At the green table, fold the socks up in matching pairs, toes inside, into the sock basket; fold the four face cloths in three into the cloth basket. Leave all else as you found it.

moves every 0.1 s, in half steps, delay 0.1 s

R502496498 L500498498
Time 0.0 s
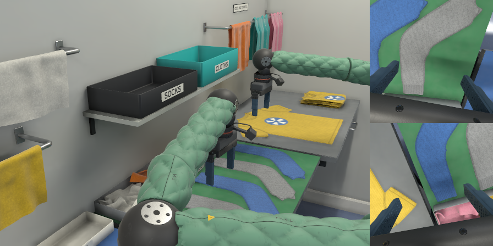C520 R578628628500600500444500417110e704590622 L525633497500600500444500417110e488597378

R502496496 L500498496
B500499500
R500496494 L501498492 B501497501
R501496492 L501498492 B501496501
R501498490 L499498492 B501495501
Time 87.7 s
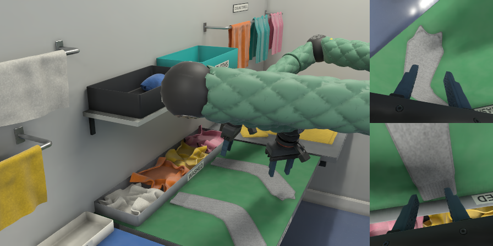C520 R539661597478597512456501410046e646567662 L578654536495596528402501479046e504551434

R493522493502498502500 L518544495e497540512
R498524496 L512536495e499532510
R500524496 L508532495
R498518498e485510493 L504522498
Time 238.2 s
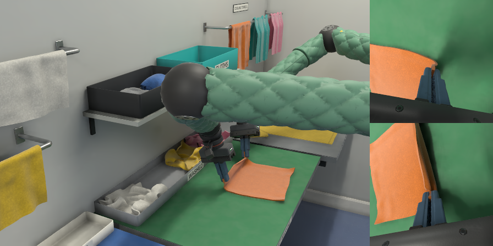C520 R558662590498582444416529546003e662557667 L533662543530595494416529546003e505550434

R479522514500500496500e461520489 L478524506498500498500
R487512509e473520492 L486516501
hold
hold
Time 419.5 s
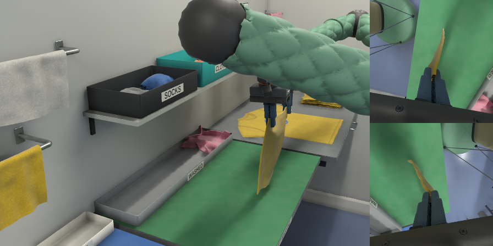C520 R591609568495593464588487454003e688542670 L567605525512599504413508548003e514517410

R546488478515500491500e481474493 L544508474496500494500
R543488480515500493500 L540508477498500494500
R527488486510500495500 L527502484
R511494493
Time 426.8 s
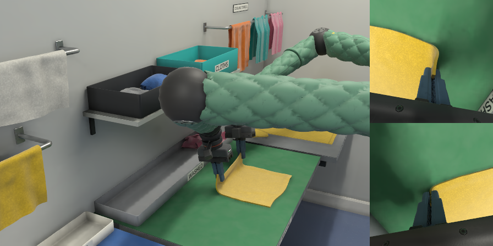C520 R555662590505597477586484452003e651558664 L530662545518598500413516547003e504551432

R529480484516500529500e525482506 L525482484514500529500
R531486481516500529500 L529488482514500529500
R534492479516500529500 L531490481516500529500
R534496479517500531500 L534498479517500531500
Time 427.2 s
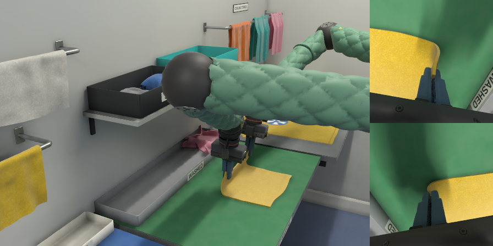C520 R561659587484598489587509452003e659554666 L536658542496599512413491548003e505544429

R536500479517500531500 L534502479517500531500e498506506
R534508479516500529500 L532508479517500531500
R531514481516500529500 L529512482514500529500
R525518484516500529500 L525520484514500529500
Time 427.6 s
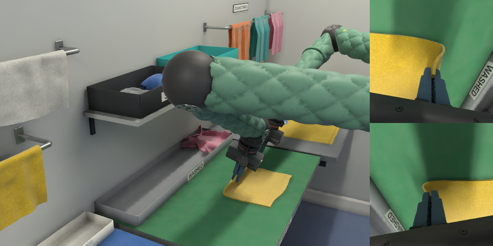C520 R568659583464593501583533454003e665558668 L542659538475594524417467545003e505544428

R523522486517500531500 L521524488517500531500
R515524491517500531500 L515524491517500531500
R511524493516500529500e502552498 L509524491516500529500e497572506
R507514493510500519500 L505514494512500519500e496556498
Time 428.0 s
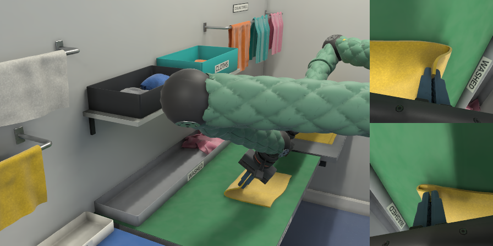C520 R572664580445583511574554459003e668569669 L547664536457584533426446540003e504555431

hold
hold
hold
R500498500502500500519 L500498498500500500519
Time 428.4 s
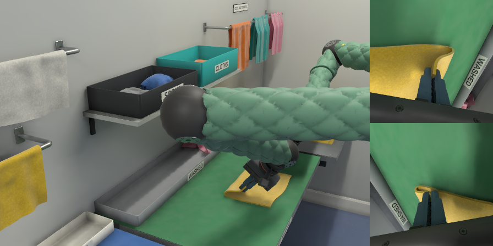C520 R573666580439578514569562462003e668573669 L547666535450578538431438538003e504562431

L500498498
hold
R502496496
hold
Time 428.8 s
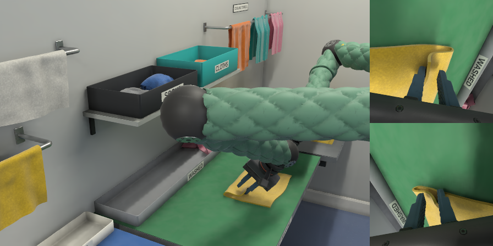C520 R573666580439578515569562462022e668573669 L547666535450578538431438538022e504562431

hold
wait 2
R512484497 L509486491
R522472494 L519472486
R527466492 L523464482
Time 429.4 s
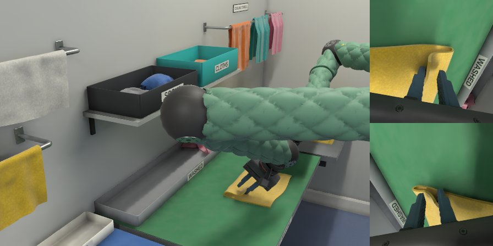C520 R574665580439578515569562462022e669573669 L548665535450578538431438538022e504561431

R525468492 L521468484
R513480493 L511480489
R504492496
hold
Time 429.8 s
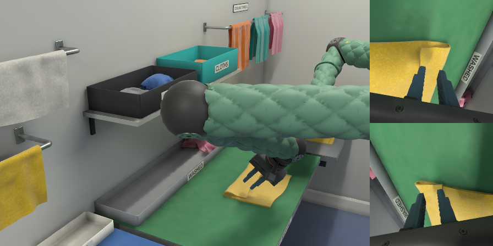C520 R579659578439577515569562462022e673571670 L552659532450578538431438538022e504559429

hold
hold
hold
R502496498 L504496498
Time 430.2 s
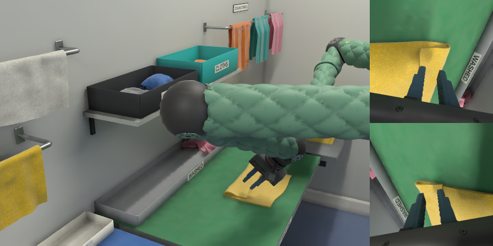C520 R578660579439578515569562462022e673571670 L551660532450578538431438538022e504559429

R502496498
L502498500
hold
L502498498
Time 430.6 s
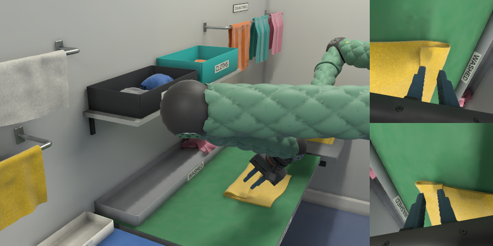C520 R579659579439578515569562462022e673571670 L552659532450578538431438538022e504559429

hold
R505494492500500494516 L505496494496500496516
R515490485501502484500 L515490485489498489500e502478502
R520486478500504474500e449462490 L520486480485498483500e504466504
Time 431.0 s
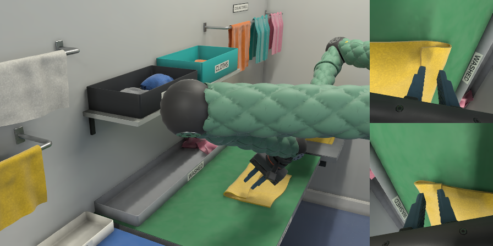C520 R579659578441579515571560462022e672570670 L553659532452580536430440539023e504558430

R524486474500506470500 L522486478482498481500
R524484474500506470500 L522486478480498480500
R524488476500504470500 L522488476480496480500
R522494478498504472500 L522494478482498479500
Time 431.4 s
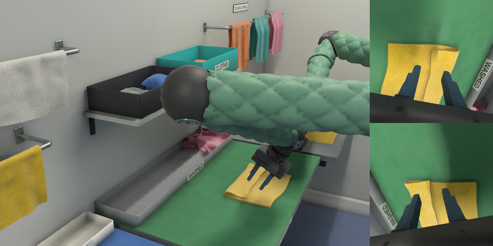C520 R584657573459590516580544459038e663563668 L557657527463590524422456545038e504551430

R522502478494504472500 L522502478484498477500
R524508478490504473500 L520508476486498475500
R524512478488504473500 L520512474486498475500e501500482
R522512478488504475500e483498493 L520512476486498475500e499500486
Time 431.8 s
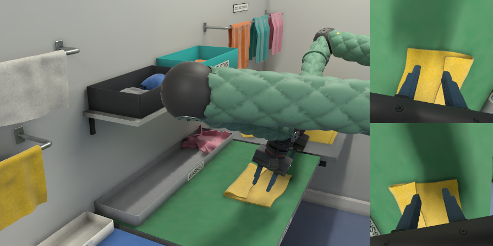C520 R589658569478597512586525455038e656560666 L561658523478597513416475547038e505549427

R522512478486502475500e483498493 L522512476486498475500
R519508482488502481500 L516510481490500481500
L509506489495500490500
hold
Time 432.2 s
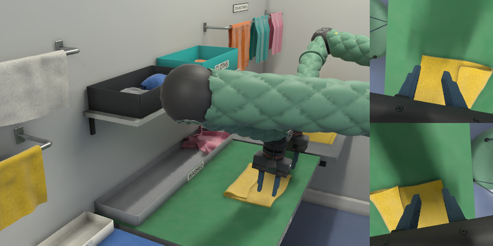C520 R593660565493600504587508452038e654559665 L565661519493600504413492548038e505549424

hold
hold
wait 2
R500500498 L500498498
hold
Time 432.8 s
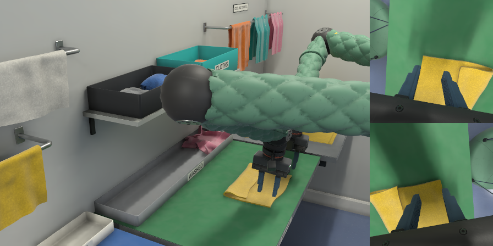C520 R593660565493600504587508452038e654560665 L565661519493600504413492548038e505549424

hold
R502498500
hold
R502502498 L502502498
R504522498 L504522496
